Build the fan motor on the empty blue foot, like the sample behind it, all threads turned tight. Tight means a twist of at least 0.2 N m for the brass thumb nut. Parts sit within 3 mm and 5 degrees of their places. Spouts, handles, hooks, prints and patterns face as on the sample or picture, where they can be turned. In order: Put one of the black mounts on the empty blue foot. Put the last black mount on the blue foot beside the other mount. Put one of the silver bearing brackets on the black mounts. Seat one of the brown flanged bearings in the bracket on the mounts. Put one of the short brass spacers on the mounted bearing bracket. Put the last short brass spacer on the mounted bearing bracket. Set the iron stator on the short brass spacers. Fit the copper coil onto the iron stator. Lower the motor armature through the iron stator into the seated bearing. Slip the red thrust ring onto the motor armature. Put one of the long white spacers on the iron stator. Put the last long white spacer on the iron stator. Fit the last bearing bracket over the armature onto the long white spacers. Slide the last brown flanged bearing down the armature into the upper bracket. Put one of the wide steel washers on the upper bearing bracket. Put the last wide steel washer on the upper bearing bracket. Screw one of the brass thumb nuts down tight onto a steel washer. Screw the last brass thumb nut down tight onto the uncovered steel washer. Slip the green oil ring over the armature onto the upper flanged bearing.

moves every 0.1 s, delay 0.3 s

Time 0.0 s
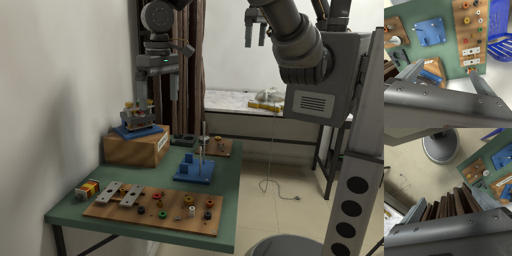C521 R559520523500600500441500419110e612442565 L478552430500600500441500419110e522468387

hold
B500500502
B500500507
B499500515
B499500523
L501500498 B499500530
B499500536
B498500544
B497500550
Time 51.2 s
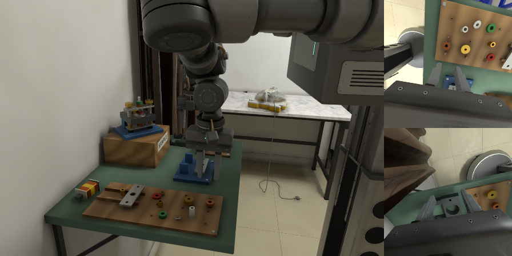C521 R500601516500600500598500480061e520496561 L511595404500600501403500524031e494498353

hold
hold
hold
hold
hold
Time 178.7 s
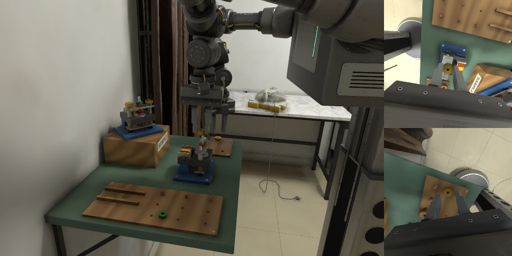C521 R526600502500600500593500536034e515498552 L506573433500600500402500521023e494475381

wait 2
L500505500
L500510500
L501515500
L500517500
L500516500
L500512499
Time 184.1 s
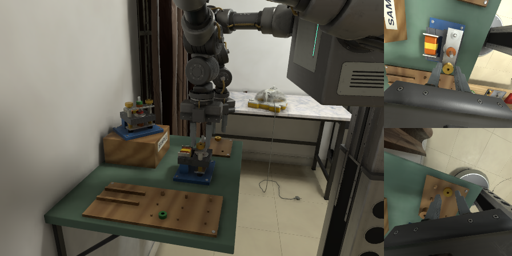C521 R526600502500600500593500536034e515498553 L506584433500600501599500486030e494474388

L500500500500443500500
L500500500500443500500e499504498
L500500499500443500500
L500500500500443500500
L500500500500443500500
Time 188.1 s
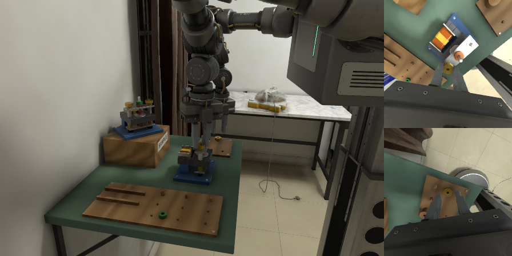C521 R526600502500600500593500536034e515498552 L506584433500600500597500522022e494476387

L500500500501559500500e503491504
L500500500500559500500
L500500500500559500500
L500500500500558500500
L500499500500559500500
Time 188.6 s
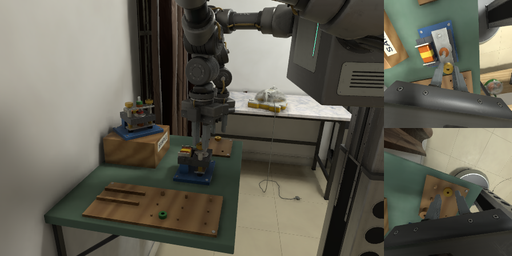C521 R526600502500600500593500536034e515498552 L506584433500600500572500431022e495472389

L500499500500555500500e504492507
L500499500500536500500
hold
L500499500500503500500
hold
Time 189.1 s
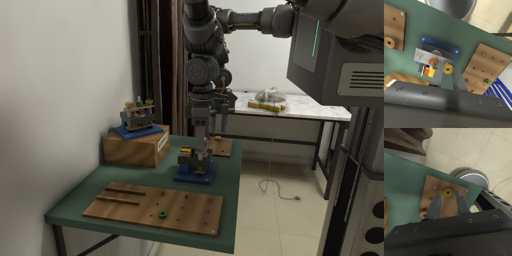C521 R526600502500600500593500536034e515498552 L506584433500600500485500401022e496469392

hold
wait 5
L500498500500477500510
L500498500500453500508
L500498500500439500500e498505496
L501500499500438500500
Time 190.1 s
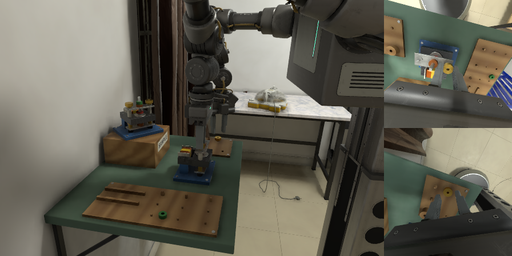C521 R526600502500600500593500536034e515498553 L506584433500600500479500402022e497468392

L501501500500438500500
L501501500500438500500
L500500500500438500500e498506496
L500500500500438500500
L500499500500439500500
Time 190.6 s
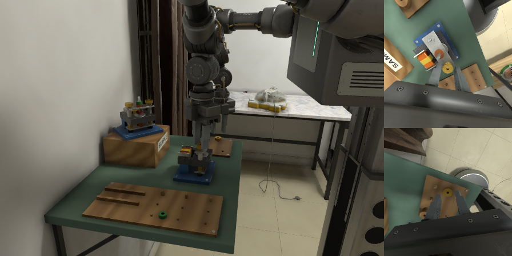C521 R526600502500600500593500536034e515498552 L507584433500600500564500423030e495471389

L500500500500439500500
L500500500500439500500e498506496
L500501499500439500500
L500499500500439500500
L501500500500438500500
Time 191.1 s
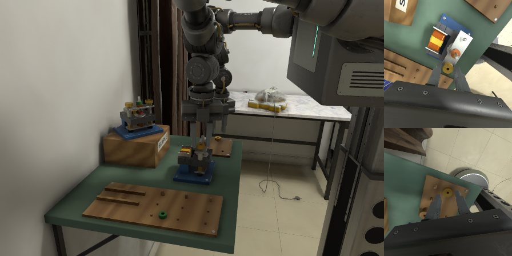C521 R526600502500600500593500536034e515498552 L506584433500600500598500518030e494475387

L501500500500438500500e499506499
L500500500500438500500
L500499500500438500500
L500500500500439499500
L500500500500439499500e499507497
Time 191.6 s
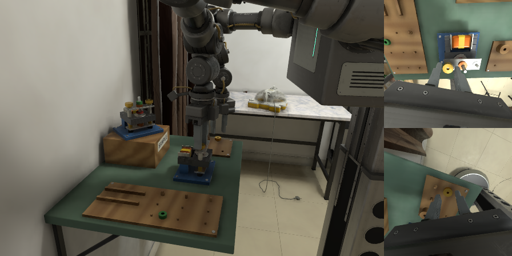C521 R526600502500600500593500536034e515498553 L507584433500600500534500594030e493479385

L500500500500438500500
L500500500499438500500
L501500500499438500500e498507497
L500500500500438500500
L500500500500439500500e499505497
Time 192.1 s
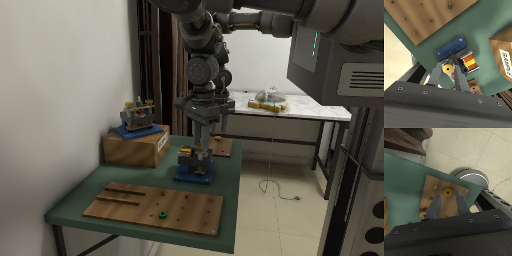C521 R526600502500600500593500536034e515498553 L506584433500600500436500577030e492482383

L500500500500439500500
L500500500500438500500
L501500500500439500500e499506497
L501500500500443500500
L500500499500462500500
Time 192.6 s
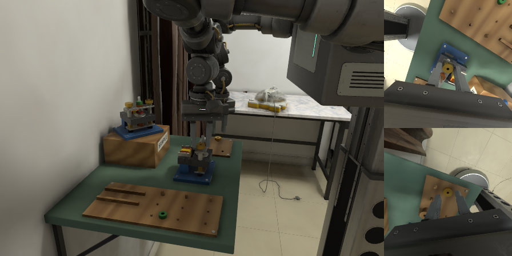C521 R526600502500600500593500536034e515498553 L506584433500600500400500493030e492485381

hold
L500500500
L500500500500500500484
hold
hold
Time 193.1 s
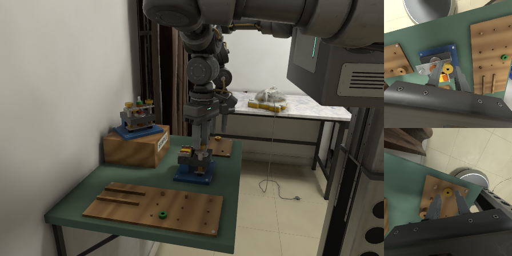C521 R526600502500600500593500536034e515498553 L506584433500600500440500420030e491488380

hold
L500500500500504500500
L500500500500523500500
L500500500500545500500e501494504
L500500500500558500500
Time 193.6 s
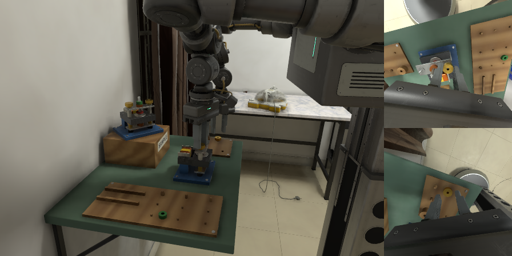C521 R526600502500600500593500536034e515498553 L506584433500600500440500420023e491488380

L500500500500562500500
L500500500500561500500e501493503
L500500500500562500500
L500500500500561500500
L500500500500562500500e501492503
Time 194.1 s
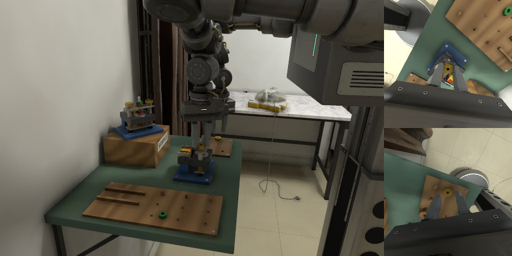C521 R526600502500600500593500536034e515498552 L506584433500600500401500488023e492486381

L500500500500562500500
L500500500500562500500
L500500500500562500500e502492505
L500500500500562500500
L500500500500562500500
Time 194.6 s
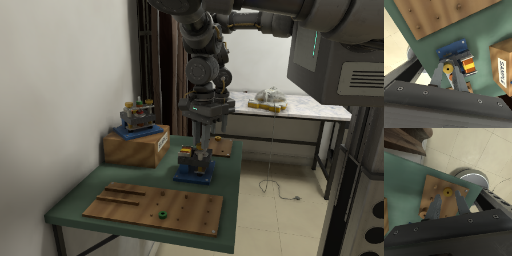C521 R526600502500600500593500536034e515498552 L506584433500600500439500579023e492482383

L500500500500561500500e502492505
L500500500500562500500
L500500500500562500500
L500500500501562500500
L500500500501562500500e502492503
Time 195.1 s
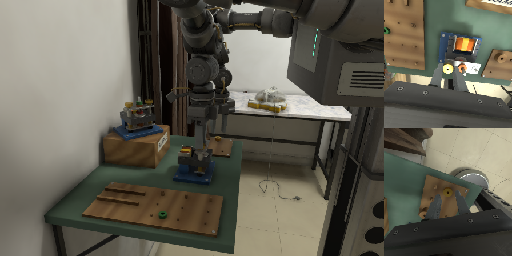C521 R526600502500600500593500536034e515498552 L506584433500600500538500592023e493479385

L500500500500562500500
L500500500500562500500
L500500500500561500500e503491506
L500500500500561500500
L500500500500561500500
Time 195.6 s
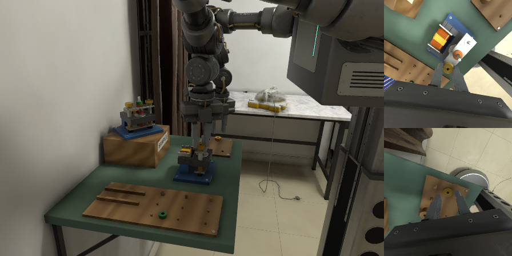C521 R526600502500600500593500536034e515498553 L506584433500600500599500512023e494475387

L500500500500561500500
L500500500500562500500e503491506
L500500500500562500500
L500500500500562500500
L500499500500557500500
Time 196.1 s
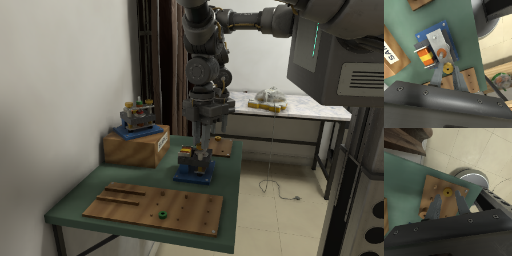C521 R526600502500600500593500536034e515498552 L506584433500600500561500421023e495472390

L500499500500539500500
hold
L500499500500503500500
hold
hold
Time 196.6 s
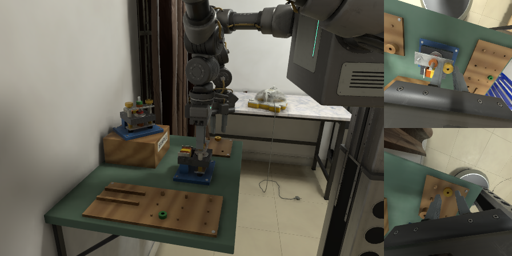C521 R526600502500600500593500536034e515498552 L506584433500600500482500402023e496469392

L500499500500477500510e499500497
L500499500500454500506
L500499500500440500500
L500500500500438500500e497506494
L501501499500438500500
L500500500500438500500
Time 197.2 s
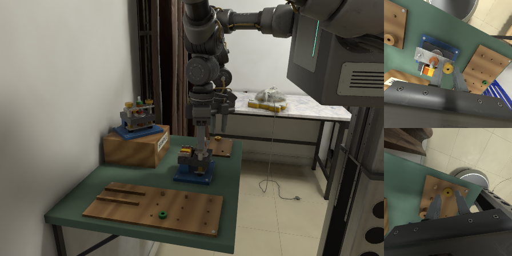C521 R526600502500600500593500536034e515498553 L506584433500600500507500400027e496469391

L501500500500438500500e498506496
L500500500500438500500
L500500500500438500500
L500500500500438500500
L500500500500438500500e498507496
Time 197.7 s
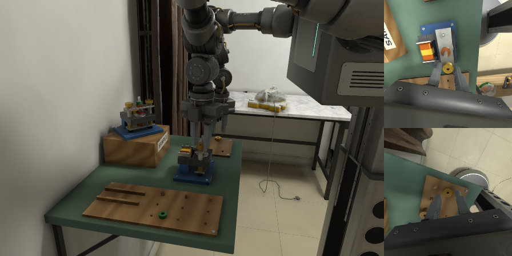C521 R526600502500600500593500536034e515498553 L506584433500600500590500456029e495473389

L500500499500439500500
L500499500500439500500
L501500500500439500500e498508496
L501500500500438500500
L500500500499438500500
